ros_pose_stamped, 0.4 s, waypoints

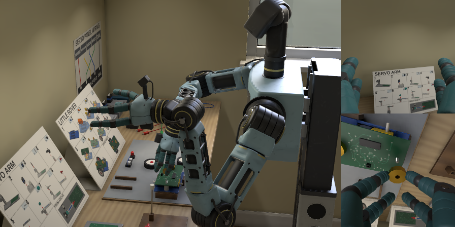R 404 -4 123, 27 7 -96, -27 96 -1, 21, tips 19 -19 131, 19 18 131, -19 13 130, -19 -12 130. L 471 373 485, 98 -19 -7, -19 -98 3, 112, tips 19 66 131, 19 -66 131, -19 -66 131, -19 66 131. Base. Camera 82 1598 980, 17 -91 -37, -98 -18 0
right_pose: {position: {x: 0.4043, y: -0.0041, z: 0.1227}, orientation: {x: -0.133, y: 0.981, z: 0.015, w: 0.139}}
right_gripper: {position: 0.0208}
right_thumb: {thumb_x: 0.0190, thumb_y: -0.0193, thumb_z: 0.1313}
right_index: {index_x: 0.0186, index_y: 0.0177, index_z: 0.1314}
right_middle: {middle_x: -0.0186, middle_y: 0.0130, middle_z: 0.1299}
right_ring: {ring_x: -0.0186, ring_y: -0.0124, ring_z: 0.1301}
left_pose: {position: {x: 0.4705, y: 0.3731, z: 0.4852}, orientation: {x: 0.730, y: -0.060, z: 0.677, w: 0.077}}
left_gripper: {position: 0.1117}
left_thumb: {thumb_x: 0.0186, thumb_y: 0.0661, thumb_z: 0.1310}
left_index: {index_x: 0.0186, index_y: -0.0661, index_z: 0.1310}
left_middle: {middle_x: -0.0186, middle_y: -0.0661, middle_z: 0.1310}
left_ring: {ring_x: -0.0186, ring_y: 0.0662, ring_z: 0.1310}
base: {forward: 0.0000, left: 0.0000, turn_left: 0.000}

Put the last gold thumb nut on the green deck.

right_pose: {position: {x: 0.4045, y: -0.0053, z: 0.1029}, orientation: {x: -0.132, y: 0.981, z: 0.021, w: 0.138}}
right_gripper: {position: 0.0058}
right_thumb: {thumb_x: 0.0190, thumb_y: -0.0156, thumb_z: 0.1301}
right_index: {index_x: 0.0186, index_y: 0.0110, index_z: 0.1291}
right_middle: {middle_x: -0.0186, middle_y: 0.0116, middle_z: 0.1294}
right_ring: {ring_x: -0.0186, ring_y: -0.0110, ring_z: 0.1294}
left_pose: {position: {x: 0.4706, y: 0.3732, z: 0.4852}, orientation: {x: 0.729, y: -0.060, z: 0.677, w: 0.077}}
